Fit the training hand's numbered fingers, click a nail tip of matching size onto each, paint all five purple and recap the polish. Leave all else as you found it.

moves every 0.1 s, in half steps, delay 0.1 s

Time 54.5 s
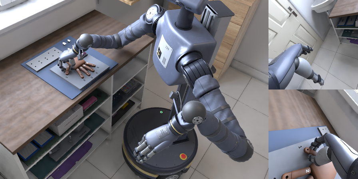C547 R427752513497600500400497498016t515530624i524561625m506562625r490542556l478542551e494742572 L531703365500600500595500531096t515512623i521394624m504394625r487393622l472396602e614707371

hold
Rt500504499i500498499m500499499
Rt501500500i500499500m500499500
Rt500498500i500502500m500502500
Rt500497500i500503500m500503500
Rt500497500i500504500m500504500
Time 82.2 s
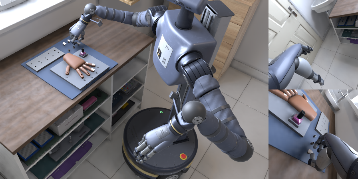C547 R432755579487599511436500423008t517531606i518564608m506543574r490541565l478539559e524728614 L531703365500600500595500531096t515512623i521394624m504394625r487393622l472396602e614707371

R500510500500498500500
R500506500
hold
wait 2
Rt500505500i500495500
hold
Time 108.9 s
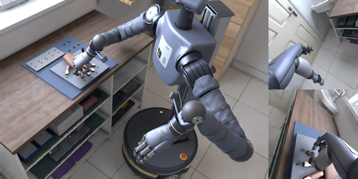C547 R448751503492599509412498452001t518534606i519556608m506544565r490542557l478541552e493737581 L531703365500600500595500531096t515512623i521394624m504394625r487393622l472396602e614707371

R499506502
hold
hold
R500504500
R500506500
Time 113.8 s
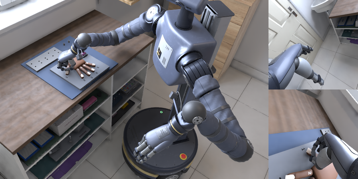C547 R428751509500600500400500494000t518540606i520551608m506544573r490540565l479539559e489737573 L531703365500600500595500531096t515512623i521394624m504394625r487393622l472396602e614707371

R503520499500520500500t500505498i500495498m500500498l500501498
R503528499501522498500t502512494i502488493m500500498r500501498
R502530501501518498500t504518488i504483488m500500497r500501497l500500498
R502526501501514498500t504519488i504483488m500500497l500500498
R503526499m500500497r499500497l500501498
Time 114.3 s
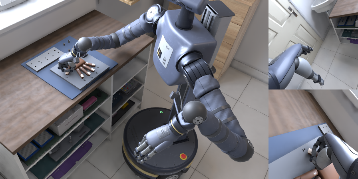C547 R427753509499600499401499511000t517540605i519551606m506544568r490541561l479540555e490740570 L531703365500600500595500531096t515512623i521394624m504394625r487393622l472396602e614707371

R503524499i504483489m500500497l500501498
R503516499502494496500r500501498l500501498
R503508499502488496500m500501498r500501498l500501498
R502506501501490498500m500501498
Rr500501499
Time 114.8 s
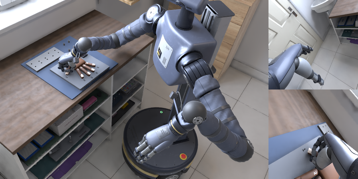C547 R428753509500600499401500511000t517541605i519551606m506544564r490542557l478542552e490740570 L531703365500600500595500531096t515512623i521394624m504394625r487393622l472396602e614707371

Ri504483488
hold
R501506498
R503490499501498498500
R505474498501496498500
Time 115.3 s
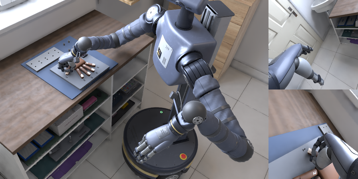C547 R428753509500600499400500509000t517541606i519550607m506545563r490543556l478542551e490739570 L531703365500600500595500531096t515512623i521394624m504394625r487393622l472396602e614707371

R515474496502484501500i504483487
R530486492500470500500
R539496492500462500500
R539498492500460500500
R538500489500462500500
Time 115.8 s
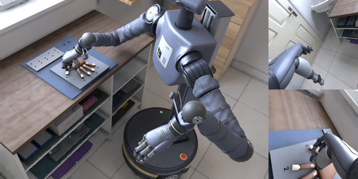C547 R435749507500600500401500486000t517541606i519550607m506545563r490543556l478542551e491738574 L531703365500600500595500531096t515512623i521394624m504394625r487393622l472396602e614707371

R538500489500462500500
R538502489498462499500t503515490i503486490m500501498r499501498l500501498
R537502491498462499500t502510494i502491494m500501497
R535500492500464500500t501505497i501495497r500501498
R530502492500470500500t501500499i501500499m500501499r500501498l500500499
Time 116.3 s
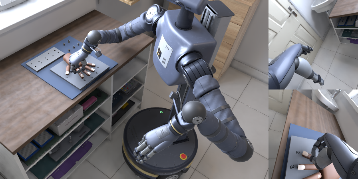C547 R445749504500600499413500451000t517541606i519550607m506546560r490543554l478543550e495738582 L531703365500600500595500531096t515512623i521394624m504394625r487393622l472396602e614707371

R518508495500484500500m500499503r500500501l501499501
R505514498m500499505r500499504l501498503
R500518500498508499500m500498505r500498505l501498504
R499520502498516499500m500499504l501499503
R502520501500520500500r500499502l501499502
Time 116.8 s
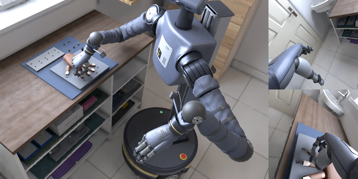C547 R448752504500600499416500446000t517540605i520551607m506544565r490542558l478541553e497738584 L531703365500600500595500531096t515512623i521394624m504394625r487393622l472396602e614707371

R502524501503522499500t501504498i500496498m500500502r500500502l501500502
R502526501501520498500t502511494i502490494
R500524500501516498500t503518490i503484490m500500499r500500499l500500499e506508496
Rm500500497r500501497l500500498
R499520502
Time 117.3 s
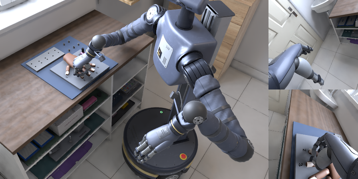C547 R448754503499600498408498460000t517540604i520551605m506544567r490542559l479540554e498741582 L532703365500600500595500531096t515512623i521394624m504394625r487393622l472396602e614707371

R499514502502494496500t504519490m500501498r500501498l500501498
R499506502504488497500i504483490m500501498r500501498
R499504502503490499500
Rt504519488
hold
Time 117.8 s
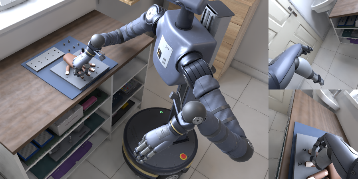C547 R448753503500600499411499455000t517540606i519550607m506545563r490543556l478541551e497740583 L531703365500600500595500531096t515512623i521394624m504394625r487393622l472396602e614707371

Ri504483488
R501504503
R501490503
R501476503501498498500
R510474507500484500500i504484487
R520484514500472500500t504518488i504485488
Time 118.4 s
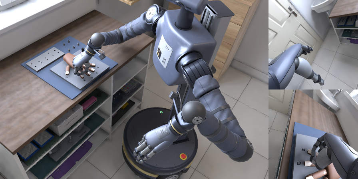C547 R448751504500600499411500454000t517540606i519550607m506545563r490543556l478541551e496739582 L531703365500600500595500531096t515512623i521394624m504394625r487393622l472396602e614707371

R525496516500466500500
R525500516500464500500t504519488
R524502516500464500500
R520502514500470500500t504518488
R512508508498484499500t503514491i503488491m500501498r499501498l500501498
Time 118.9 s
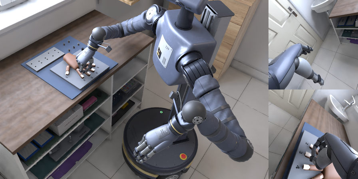C547 R455749508500600500429500429000t517541606i519550608m506545563r490543556l478541551e499734593 L531703365500600500595500531096t515512623i521394624m504394625r487393622l472396602e614707371

R505516503t502509494i502492494m500501497
R500518500500508500500t501505497i501496497r500501498l500501498
R499518502500516500500t501501498i501500499l500501499
R500520500500520500500i501500499m500499503r500499501l501499502
R502526501501522498500t502508496i501494496m500499505r500498504l501498504
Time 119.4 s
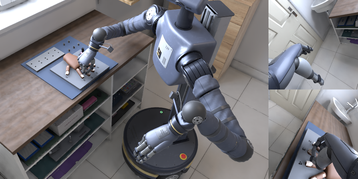C547 R456752509500600499430499428000t517540605i520551607m507546560r490544554l478543549e502735595 L531703365500600500595500531096t515512623i521394624m504394625r487393622l472396602e614707371

R502528501501520498500t503515492i502487492
R502526501501516498500t504518489i503484489m500500501r500500501l501500501
Rt504518490i503484490l500501499
Rm500500499r500501498
R500512500504494497500m500500499
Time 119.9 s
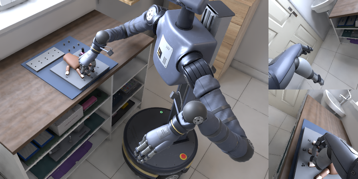C547 R456754509499600498420498440000t516541604i520551605m507545564r490543557l478541552e504737593 L532703365500600500595500531096t515512623i521394624m504394625r487393622l472396602e614707371

R502504501504488497500t504519490i503483490m500500499
R502504501503490499500
hold
Ri504483488
hold
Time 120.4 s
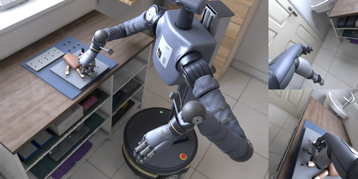C547 R456753509500600499424499435000t516542605i520551607m507545563r490543556l478542551e503736594 L531703365500600500595500531096t515512623i521394624m504394625r487393622l472396602e614707371

R500504500
R499490502
R500476504500496500500t505518487
R506474511500484500500i504483487
R513486519500472500500
R515496525500464500500
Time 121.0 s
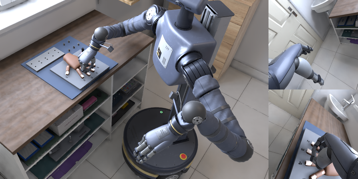C547 R457749510500600500428500431000t516542606i519551607m507545563r490543556l478542551e501734595 L531703365500600500595500531096t515512623i521394624m504394625r487393622l472396602e614707371

R514500527500464500500
R513500524498466499500
R513502519498470499500
R506508511500484500500t504515490i503486490m500501498r499501498l500501498
R502516505t503510494i502491494m500501497
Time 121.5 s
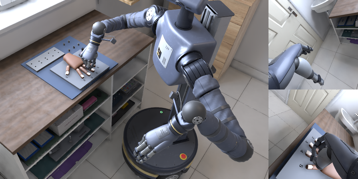C547 R461749516500600499453499412000t516542606i519551607m507545563r490543556l478542551e505726605 L531703365500600500595500531096t515512623i521394624m504394625r487393622l472396602e614707371

R500520500500508500500t502505497i501495497r500501498l500501498
R500520500500516500500t502500499i501500499m500501498r500501498
R500518500500520500500t502500499m500499502r500499501l501499501
R502522501501522498500t502503498i501497498m500498505r500498504l501498504
R502524501501520498500t503511494i502490494m500498506r500498505
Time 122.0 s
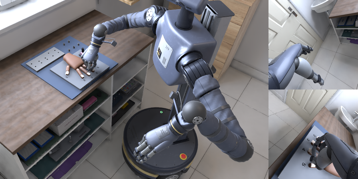C547 R461753517500600499447499415000t516541605i520551606m507546560r490544554l478543549e508728606 L531703365500600500595500531096t515512623i521394624m504394625r487393622l472396602e614707371

R502524501501514498500t504518490i503484490m500500503r500500502
R502522501501508498500t504518490m500501500r500501499l501500500
Rm500501498l500501499
R500514500503494499500
R502504501503488499500t505519490i504483490r500500499l500500499
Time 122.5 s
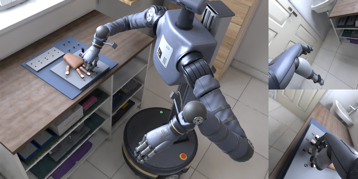C547 R461754517499600498437498422000t516541604i520551605m507545564r490543557l478541552e509729606 L532703365500600500595500531096t515512623i521394624m504394625r487393622l472396602e614707371

R502504501m500500499
R500506500501496498500
hold
Ri504483488
R500506500
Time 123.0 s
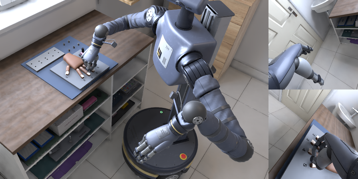C547 R461753517500600499442499418000t516541605i519551607m507545563r490543556l478541551e508728606 L531703365500600500595500531096t515512623i521394624m504394625r487393622l472396602e614707371

R502494501
R501482503502498501500
R500476509502490501500t505519487i504483487
R501480516500480500500
R499490522500472500500
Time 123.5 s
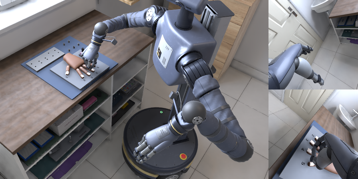C547 R461749518500600500447500415000t516541606i519550607m507545563r490543556l478541551e507727606 L531703365500600500595500531096t515512623i521394624m504394625r487393622l472396602e614707371

R500498524500470500500
R500500524498470499500
R501502525498468499500
R501502522500470500500t504515490i503486490m500501498r500501498l500501498
R500502520500476500500t503510493i502491493m500501497
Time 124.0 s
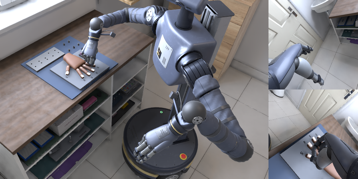C547 R461749525500600499473499404000t516541606i519550607m507545563r490543556l478541551e508720612 L531703365500600500595500531096t515512623i521394624m504394625r487393622l472396602e614707371

R499508511500486500500t502505497i501496497r500501498l500501498
R500516504500498500500t502500499i501500499r499501498l500501499
R502518501500508500500m500499502r500500501l501499502
R500518500500516500500t501500499m500499505r500499504l501498503
R500520500500522500500m500499506r500498505l501498504
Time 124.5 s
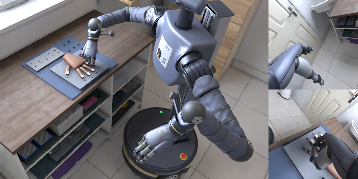C547 R461752527500600499478499403000t517540606i520551607m507545561r490544555l478542550e510718614 L531703365500600500595500531096t515512623i521394624m504394625r487393622l472396602e614707371

R500520500500522500500t501505498i500496498m500499505r500498504l501499504
R500522500501518498500t502512494i501490494
R501524503501514498500t504518489i503484489m499500500r500501500l501500500
R501524503503508499500t504519489m500500498r500501498l500501498
Rt504519490m500500497
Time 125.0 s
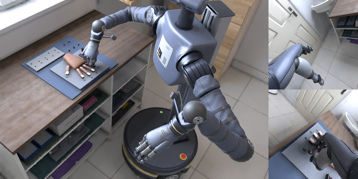C547 R461754526499600498462498407000t516540603i520551605m506544567r490542559l479541554e512719615 L532703365500600500595500531096t515512623i521394624m504394625r487393622l472396602e614707371

R499514502501494498500r500501498l500501498
R499504502501488498500t501499503i499500503m500499509r500498508l501498507
R499504502t501501503
R499506502501496498500t502502502i500500502
Rt501503501l500500502
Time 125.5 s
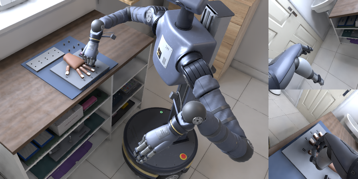C547 R461753526500600499467499406000t516540605i519551607m507543573r490540565l479539559e512718615 L531703365500600500595500531096t515512623i521394624m504394625r487393622l472396602e614707371

Rt502503498i501495498m500501500
R500506500t502511493i502488492m500500497r500500497l500500498
R500496500t504517488i504483487
R502480501t504518488i504483488m500500497r500500497l501500497
R500454500m500500497r500500497l501501497
R500438500t504519487m500500497r500500497e484488497
